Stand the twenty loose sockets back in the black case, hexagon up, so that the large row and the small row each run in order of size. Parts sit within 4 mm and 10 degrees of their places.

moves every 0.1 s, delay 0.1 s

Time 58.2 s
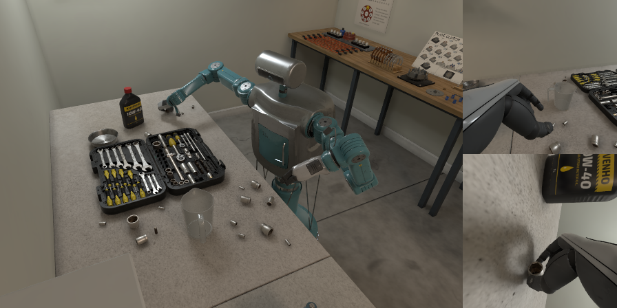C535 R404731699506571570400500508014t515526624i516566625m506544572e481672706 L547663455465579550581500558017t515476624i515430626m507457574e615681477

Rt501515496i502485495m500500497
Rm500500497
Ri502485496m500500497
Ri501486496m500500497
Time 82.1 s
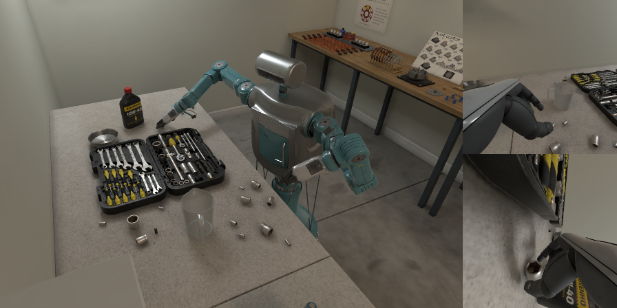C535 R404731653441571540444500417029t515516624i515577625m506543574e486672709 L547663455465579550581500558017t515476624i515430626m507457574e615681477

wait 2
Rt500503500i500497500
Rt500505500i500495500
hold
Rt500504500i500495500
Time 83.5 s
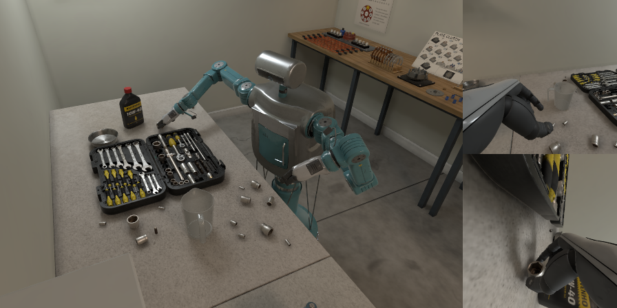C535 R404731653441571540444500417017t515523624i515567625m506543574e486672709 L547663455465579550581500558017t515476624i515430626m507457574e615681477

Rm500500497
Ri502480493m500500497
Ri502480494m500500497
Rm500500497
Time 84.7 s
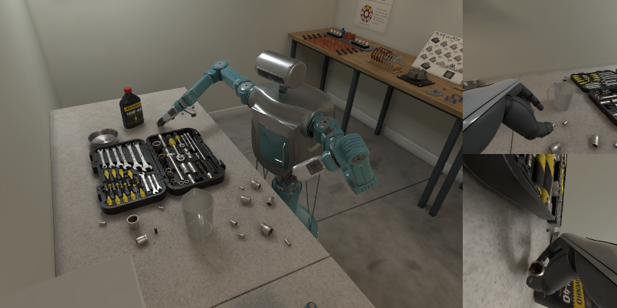C535 R404725653442571540444500417015t516525624i516566625m506544564e488672710 L547663455465579550581500558017t515476624i515430626m507457574e615681477

R500461493498500497500
R500459486495499493500
R502467479492498489500
R503479473491497486500
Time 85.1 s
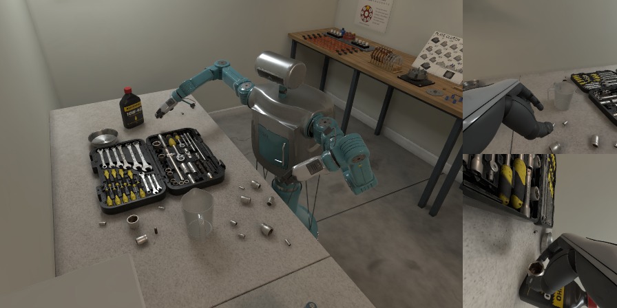C535 R404709649447577536444500417016t516525624i516566625m506545562e485671708 L547663455464579550581500558017t515476624i515430626m507457574e615681477

R503488470490497485500
R502492470490497485500
R502494471490497484500
R502495471491497484500
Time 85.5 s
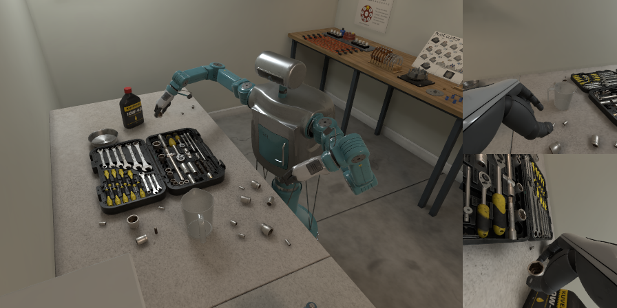C535 R406705636464590523448501415016t516525624i516566625m506545562e476673702 L547663455465579550581500558017t515476624i515430626m507457574e615681477

R502495471491497485500
R502495471491497485500
R502495471491497484500
R501496471491497484500
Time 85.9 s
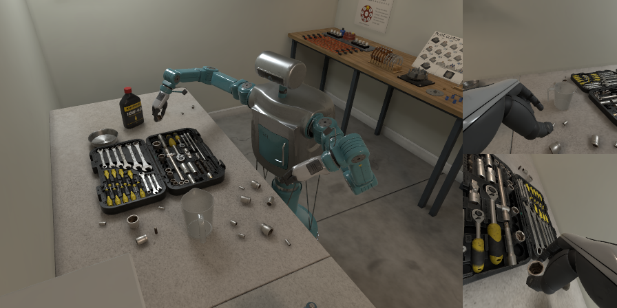C535 R408704624485599509452501412016t516525624i516566625m506545562e467675694 L547663455465579550581500558017t515476624i515430626m507457574e615681477

R501498471491497484500e481501478
R502499471492498484500
R502500471492498484500
R502503471492497484500
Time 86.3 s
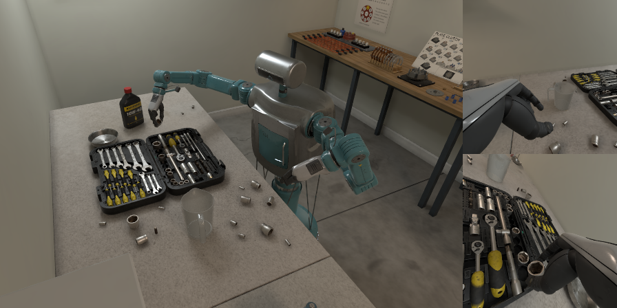C535 R410703611509600497456501410016t516525624i516566625m506545562e459676684 L547663455465579550581500558017t515476624i515430626m507457574e615681477

R501503471492497484500
R501503471492497484500
R501503471493497484500
R502504471493497484500
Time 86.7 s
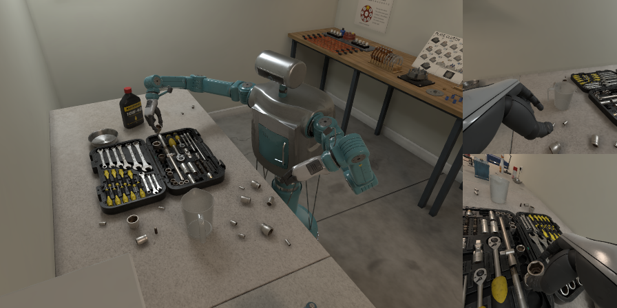C535 R412704598533593487460501408016t516525624i516566625m506545562e453679672 L547663455465579550581500558017t515476624i515430626m507457574e615681477

R502505471493498484500
R502506471493498484500
R501510474494497485500
R501517479495498488500
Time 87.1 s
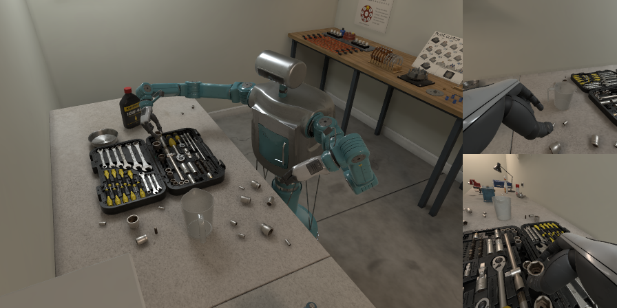C535 R413706586555581480464501407016t516525624i516566625m506545562e449683658 L547663455465579550581500558017t515476624i515430626m507457574e615681477

R501520486497499492500
R501519492498500496500
R500515496499500498500
R500513498
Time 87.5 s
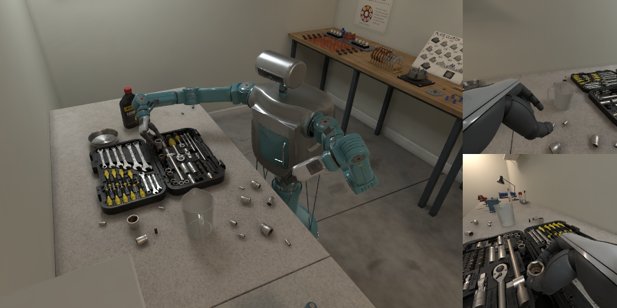C535 R414714580564574478466501406016t516525624i516566625m506545562e449687653 L547663455465579550581500558017t515476624i515430626m507457574e615681477

R500509499
R500504500500499500500
hold
hold
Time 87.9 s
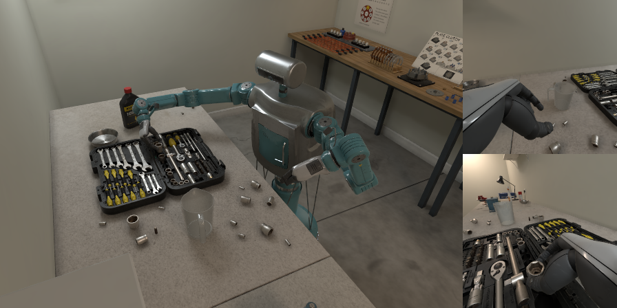C535 R414717580564573478467501406016t516525624i516566625m506545562e449688652 L547663455465579550581500558017t515476624i515430626m507457574e615681477

hold
R500490503500501500500e500493506
R500480507500502501500
R502472515500505502500
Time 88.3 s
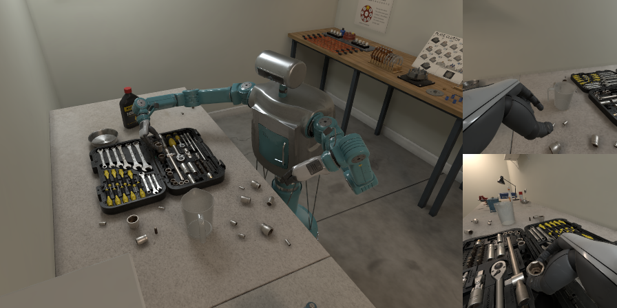C535 R414714581564574478466501406016t516525624i516566625m506545562e448686655 L547663455465579550581500558017t515476624i515430626m507457574e615681477

R502472524499508504500
R503478538499509506500
R503488549500509507500
R503497554500505506500
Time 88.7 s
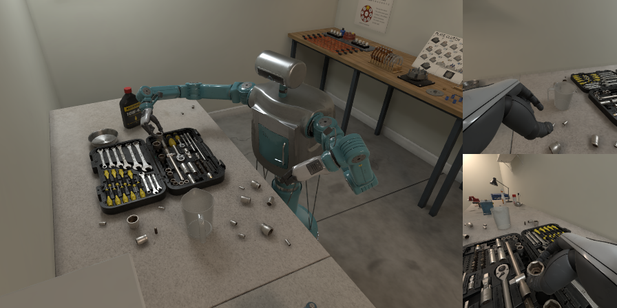C535 R415704593556578471456498410016t516525624i516566625m506545562e454682674 L547663455465579550581500558017t515476624i515430626m507457574e615681477

R503502554500501504500
R502505553501498502500
R501507553502496500500
R500509553501495498500
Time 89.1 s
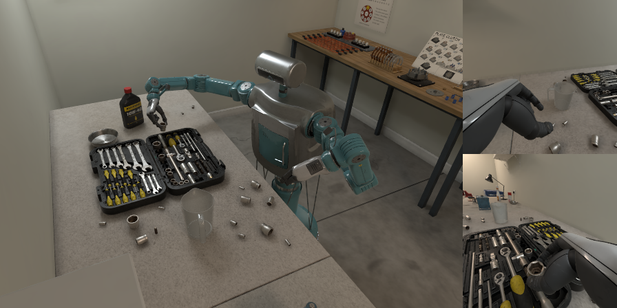C535 R415706615551581471455496411016t516525624i516566625m506545562e461680687 L547663455464579550581500558017t515476624i515430626m507457574e615681477

R499513552501496496500
R498519549500500494500
R497524544500505492500
R497526532499508494500
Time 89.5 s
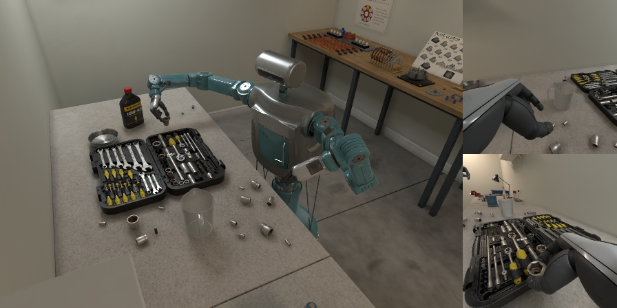C535 R415712637557577472456499410016t516525624i516566625m506545562e464680691 L547663455464579550581500558017t515476624i515430626m507457574e615681477

R498525519499509496500
R499522510500508498500
R500519506500506499500
R500515504500504499500
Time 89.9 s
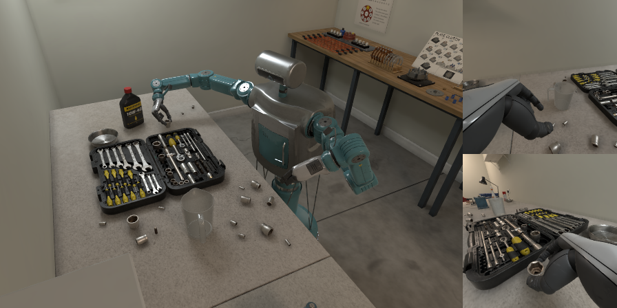C535 R414722644557574464446501416016t516525624i516566625m506545562e467679694 L547663455465579550581500558017t515476624i515430626m507457574e615681477

R500512503
R500509501500501500500
R500507501
R500505501
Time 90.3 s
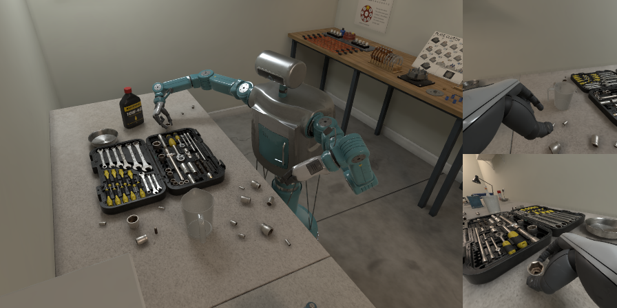C535 R414727645557573462444501417016t516525624i516566625m506545562e467680694 L547663455465579550581500558017t515476624i515430626m507457574e615681477

R500504501500501500500
hold
hold
hold
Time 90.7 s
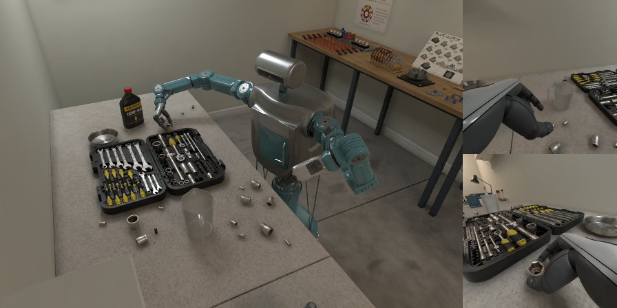C535 R414728645556573462443501418016t516525624i516566625m506545562e467680694 L547663455465579550581500558017t515476624i515430626m507457574e615681477

Rt501510498i501490497
Rt500501500i500499500
Rt500499500i500501500
Rt500498500i500501500
Rt500498500i500502500
Rt500498500i500502500
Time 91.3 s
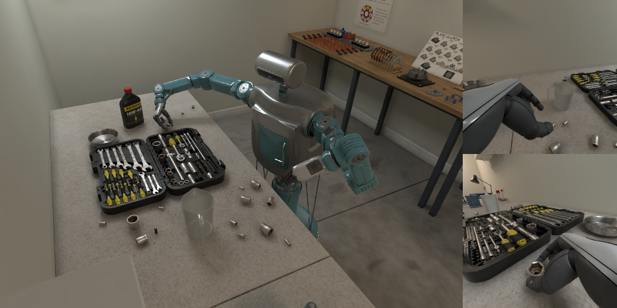C535 R414728645556573462443501418020t515522624i516569626m506545562e467680694 L547663455465579550581500558017t515476624i515430626m507457574e615681477

Rt500492500i500510500m500499504
Rm500498507
Rt500495500m500499509
Rm500499507
Rm500500505
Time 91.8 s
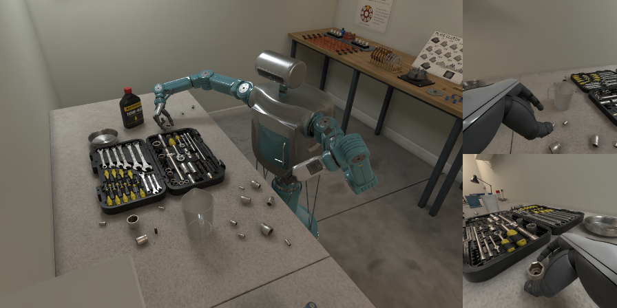C535 R414728645556573462443501418030t515515624i516578626m506543570e467680694 L547663455465579550581500558017t515476624i515430626m507457574e615681477

hold
Ri499500500m500501502
hold
R500499501500500501500
R499497501501499504500
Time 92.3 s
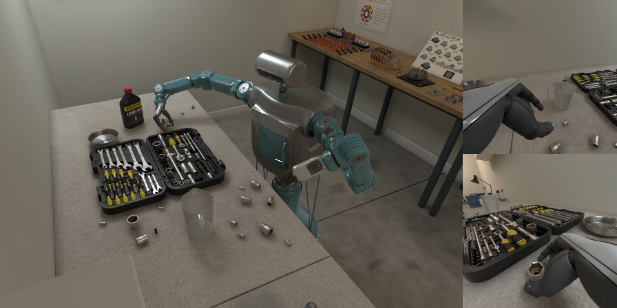C535 R414728645556574462443501418031t515515624i515578626m506544574e467680694 L547663455465579550581500558017t515476624i515430626m507457574e615681477

R499496501502499505500
hold
hold
hold
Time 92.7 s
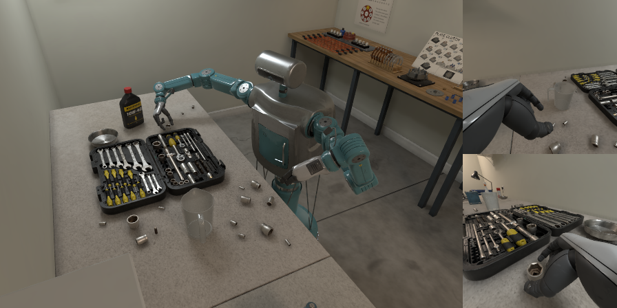C535 R414727646553577464444500417031t515515624i515578626m506544574e468679695 L547663455465579550581500558017t515476624i515430626m507457574e615681477

R500500501
R501500501t500503500i500496500
Rt500505500i500494500
Rt500505500i500494500
Rt500505500i500493500
Rt500504500i500493500
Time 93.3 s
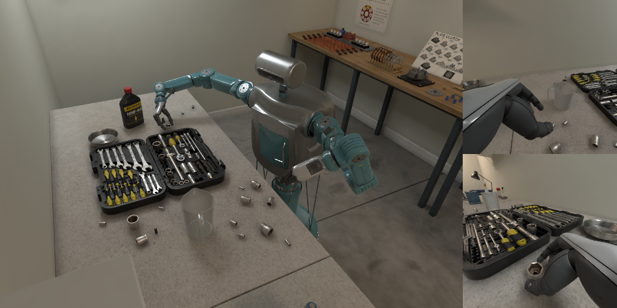C535 R414727646553577464444500417024t515519624i515573626m506544574e468678695 L547663455465579550581500558017t515476624i515430626m507457574e615681477

Rt500504500i500493500
Rt500504500i500498500
Rt500504500
Rt500507499i501490498m500500499
Rt501514497i503482495m500500497
